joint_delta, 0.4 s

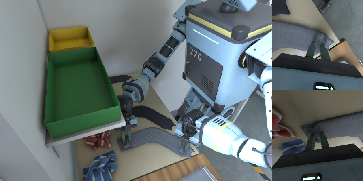R joints 59 -12 -44 43 37 -73 -53, 529 86 806, 6 31 -95, -100 2 -6, 19. L joints 66 54 -98 126 51 -75 114, 271 224 806, -1 0 -100, -58 81 1, 20. Torso joints 502. Base. Camera 669 553 1553, -29 -71 -65, -93 36 1

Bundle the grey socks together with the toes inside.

R510497513469516522470518 L495516498507493507495517
